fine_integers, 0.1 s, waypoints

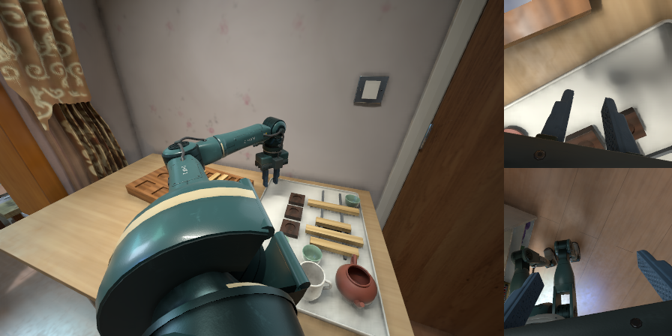R 336 -344 1115, 0 0 -100, 0 -100 0, 110. L 280 649 881, 0 1 -100, 97 23 0, 34. Base. Head 75 29. Camera 54 88 1269, 23 85 -48, 96 -27 0
33580,-34397,111486,31414,-14,3,11000,28036,64934,88081,-19483,-24547,-59,3398,0,0,0,13019,5004

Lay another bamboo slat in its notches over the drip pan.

33571,-34403,111483,31418,-13,4,11000,32681,61865,87945,-16441,-26717,-93,3398,48,-15,-1,12860,4973
